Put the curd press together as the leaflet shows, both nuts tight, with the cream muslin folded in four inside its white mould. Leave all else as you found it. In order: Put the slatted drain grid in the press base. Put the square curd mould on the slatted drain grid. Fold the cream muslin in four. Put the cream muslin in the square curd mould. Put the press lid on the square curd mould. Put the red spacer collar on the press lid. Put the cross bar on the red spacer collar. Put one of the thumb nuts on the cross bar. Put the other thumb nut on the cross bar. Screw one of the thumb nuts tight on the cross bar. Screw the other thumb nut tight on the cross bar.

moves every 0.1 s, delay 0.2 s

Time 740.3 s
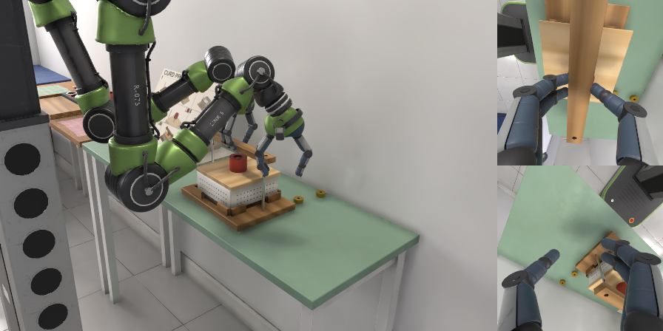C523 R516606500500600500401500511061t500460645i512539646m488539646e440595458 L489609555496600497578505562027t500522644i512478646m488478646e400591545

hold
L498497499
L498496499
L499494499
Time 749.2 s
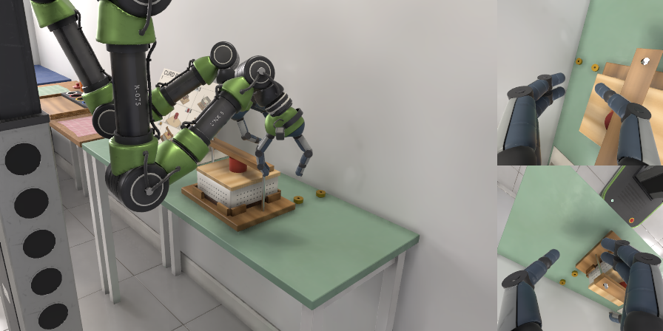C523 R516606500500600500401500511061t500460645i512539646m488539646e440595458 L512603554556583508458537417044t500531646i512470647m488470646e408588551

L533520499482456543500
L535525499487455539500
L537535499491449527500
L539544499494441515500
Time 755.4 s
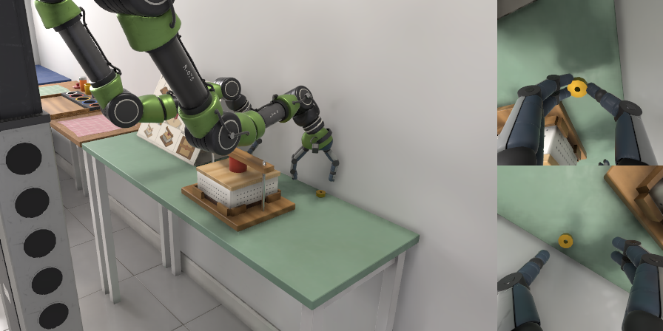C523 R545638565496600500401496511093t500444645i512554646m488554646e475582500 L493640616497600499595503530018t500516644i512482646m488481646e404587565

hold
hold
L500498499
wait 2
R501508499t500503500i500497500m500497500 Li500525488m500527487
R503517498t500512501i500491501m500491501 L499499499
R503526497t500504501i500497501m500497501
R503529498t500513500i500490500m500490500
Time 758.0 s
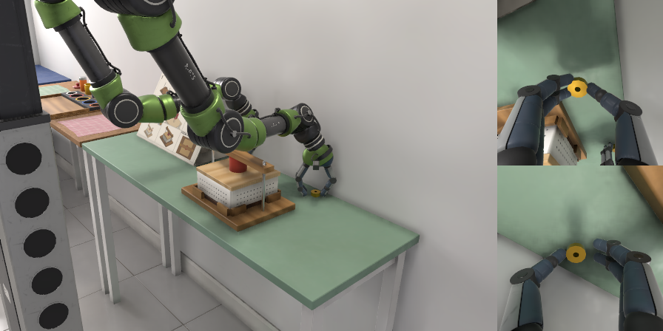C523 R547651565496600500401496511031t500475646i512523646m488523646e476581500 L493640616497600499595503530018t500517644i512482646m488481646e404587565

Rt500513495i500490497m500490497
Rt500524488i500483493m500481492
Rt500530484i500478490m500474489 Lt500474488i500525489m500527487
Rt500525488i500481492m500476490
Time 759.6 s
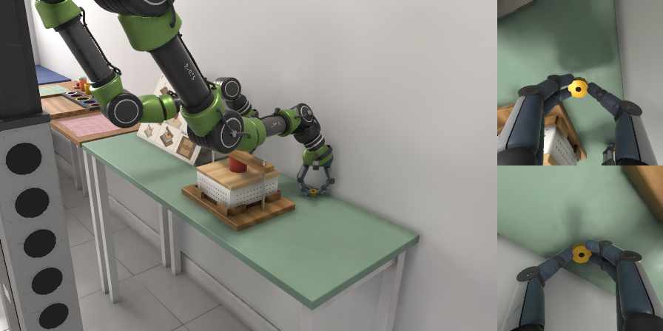C523 R547651565496600500401496511018t500482644i512516645m488519646e476581500 L493640616497600499595503530018t500517645i512483646m488482646e404587565

R496475500500484500500
R492467502500471499500
R482469506500459500500
R470479510500453500500t500520492i500485494m500480492
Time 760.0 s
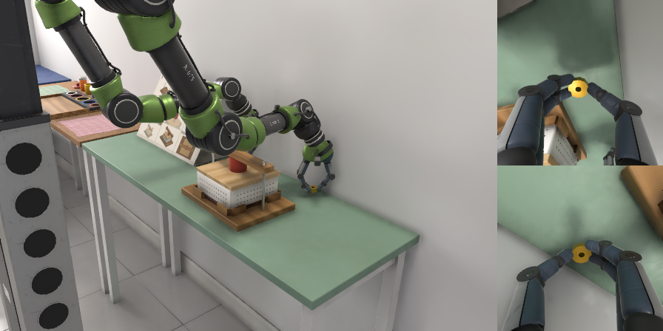C523 R546645565496600500400496497018t500482644i512516645m488519646e474582498 L493640616497600499595503530018t500517645i512483646m488482646e404587565

R465489512500455500500t500523490i500482493m500478491
R466496511500462499500t500525488i500480491m500475489
R475498509501472499500t500527487i500479490m500474488
hold
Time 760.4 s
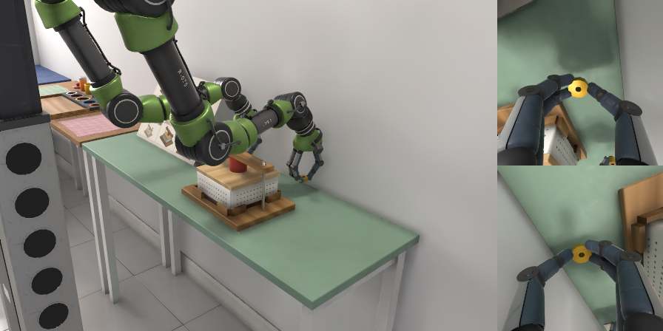C523 R535640568498600498415497447018t500482644i512515645m488519646e469587493 L493640616497600499595503530018t500517645i512483646m488482646e404587565

hold
hold
R498499499
hold
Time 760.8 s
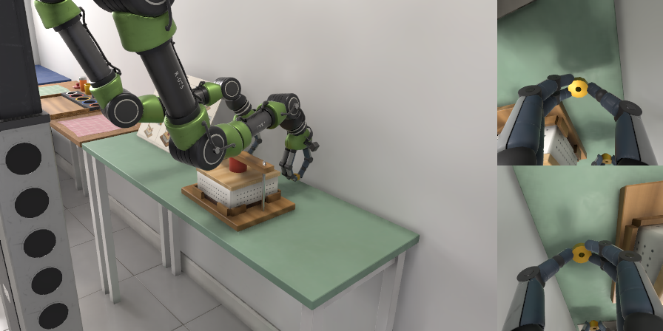C523 R533640570498600498420497439017t500482644i512515645m488519646e467588491 L493640616497600499595503530018t500517645i512483646m488482646e405587565

hold
hold
R500496499e502495502 L499496499e502496501
R500490499e502490502 L499490499e502490501
R500482500e502482502 L500482499e502482501
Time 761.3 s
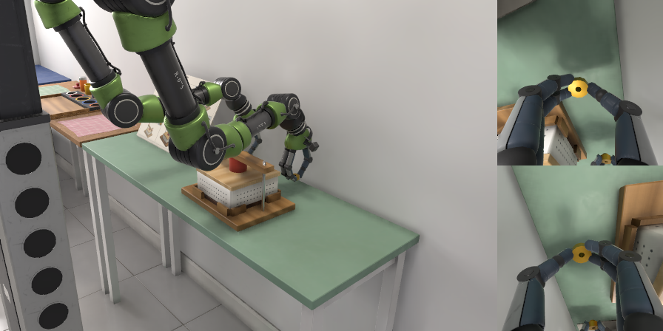C523 R533640569498600498420497439017t500482644i512515645m488519646e467588491 L493640616497600499595503530018t500517645i512483646m488482646e405587565

R499475500e502476502 L500475499e502476501
R499468499e502472502 L499468499e502472501
R499465499e502470502 L499465499e502470501
R499465499e502469502 L499465500e502470501
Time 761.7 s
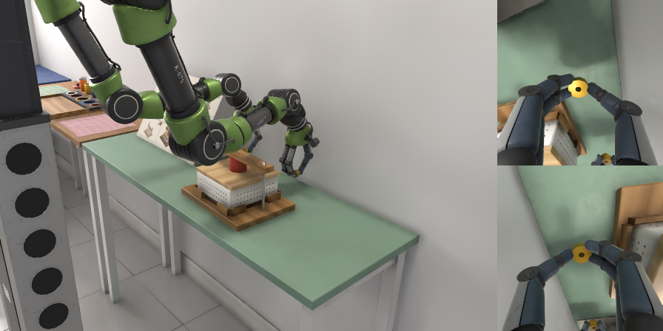C523 R533635570498600498420497440017t500482644i512515645m488519646e467581491 L493635616497600499595503530018t500517645i512483646m488482646e405581565

R499467499e502470502 L499467500e502470502
R499471499e502470502 L499470500e502470501
R499470499e502470502 L499470499e502470501
R499470499e502470502 L499470499e502470501
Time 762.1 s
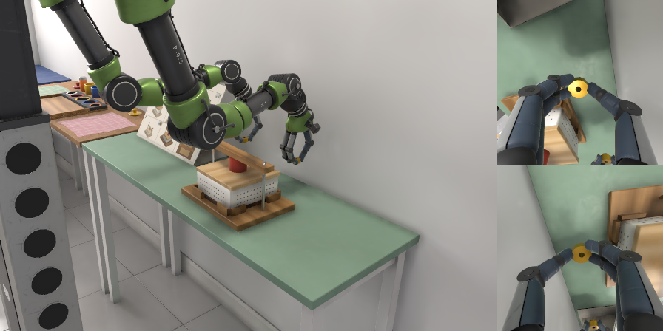C523 R533624569498600498420497440017t500482644i512515645m488519646e467572491 L493624616497600499595503530018t500517645i512483646m488482646e405572565

R499469499t500526488e502470502 L499470499e502470501
R499470499e502470502 L500470499e502470501
R500470500e502470502 L500470499e502470501
R500471500e502470502 L500471499e502470501
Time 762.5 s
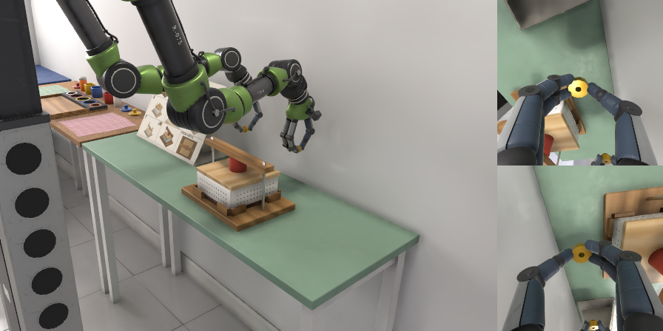C523 R533613569498600498420497440017t500482644i512515645m488519646e467563491 L493613616497600499595503530018t500517645i512483646m488482646e405562565

R500471500e502470502 L499471499e502470501
R499471499e502470502 L499471499e501470501
R499473499e501470502 L499473499e501470501
R499477499e501471501 L499477500e501471501
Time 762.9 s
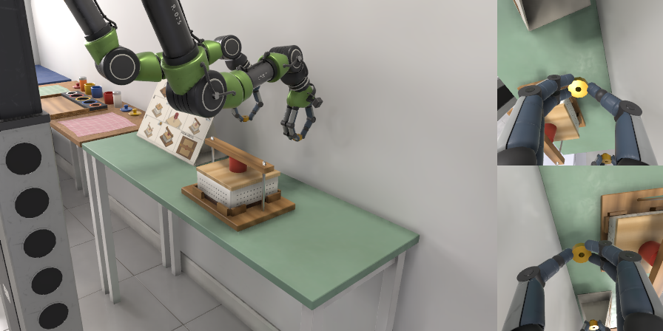C523 R533606570498600498420497439017t500482644i512515645m488519646e467554491 L493606616497600499595503530018t500517645i512483646m488482646e405553565

R499484499e501478502 L499484500e502478501
hold
L499496499
R499498499
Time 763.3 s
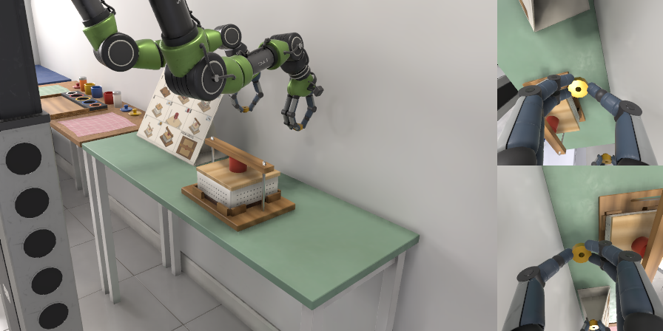C523 R533599569498600498420497439017t500482644i512515645m488519646e467546491 L493599616497600499595503530018t500517645i512483646m488482646e405546565

hold
hold
B497500500
B487498498
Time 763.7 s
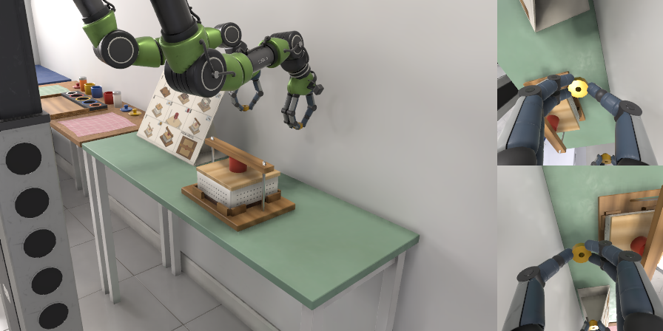C523 R533599569498600498420497440017t500482644i512515645m488519646e467546491 L493599616497600499595503530018t500517645i512483646m488482646e404546565

B473495496
R497497496500500500500 B458493494
B447491493
B440490492
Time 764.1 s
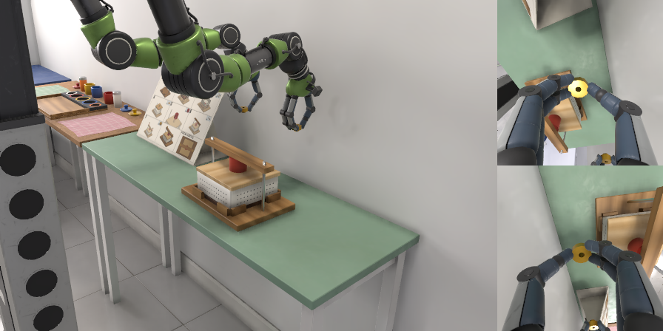C523 R530600564498600498420497440017t500482644i512515645m488519646e460546482 L490600611497600498596504529018t500517645i512483646m488482646e398546557

Rt500525488m500473487 B439490492
B443491493
B452492494
R503502505 B465494495
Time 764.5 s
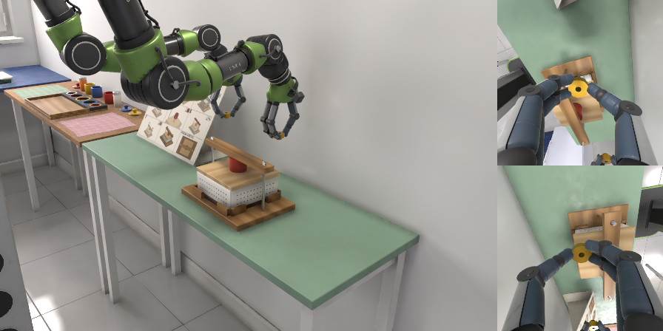C523 R513598540498600498419497442017t500482644i512515645m488518646e444546462 L475598587497600499596503527018t500517645i512483646m488482646e384546539

B480497497
hold
hold
Lt500474488
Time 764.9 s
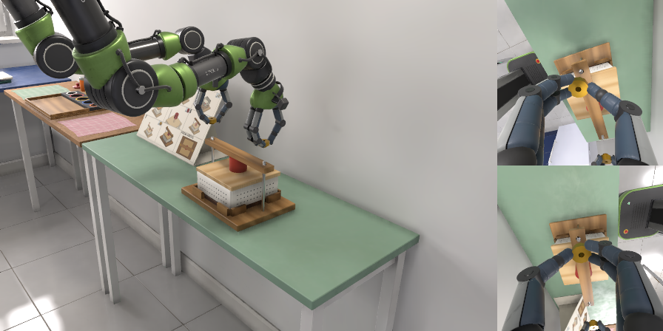C523 R506598529498600498418497443017t500482644i512515645m488518646e438546455 L469598577497600499597503526018t500517645i512483646m488482646e379545531

hold
hold
hold
hold
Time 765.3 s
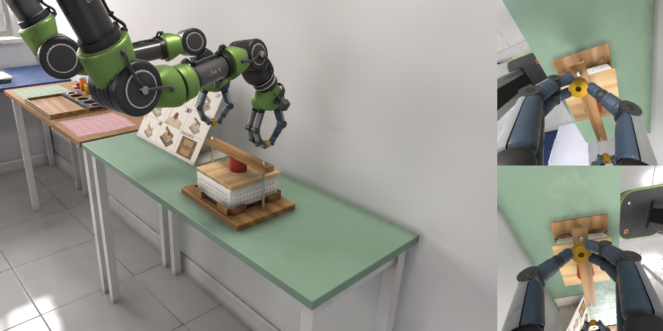C523 R507599531497600498418497443017t500482644i512515645m488518646e438546455 L470599579497600499597503526018t500518645i512483646m488482645e378546531

hold
hold
R500499501 L500499501
R499497500 L499497500
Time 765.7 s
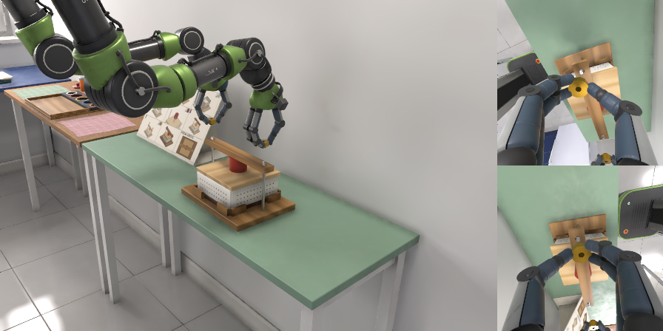C523 R506599530498600498418497443017t500482644i512515645m488518646e438546455 L469598578497600499597503526018t500518645i512483646m488482645e378546531

R499495499t500525489i500478489 L498495499
R499495499 L498495499
R499495499 L499495499
R500495500 L500495500
